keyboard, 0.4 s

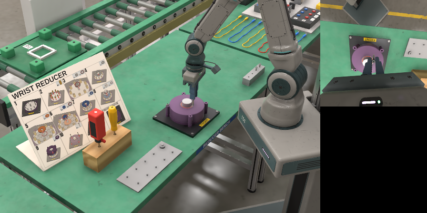R 125 1011 1452, 0 100 0, -45 0 -89, 10. Base. Camera 1152, 0 59 81, 100 0 0

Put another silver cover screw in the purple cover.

> a10 f13 s26 x10
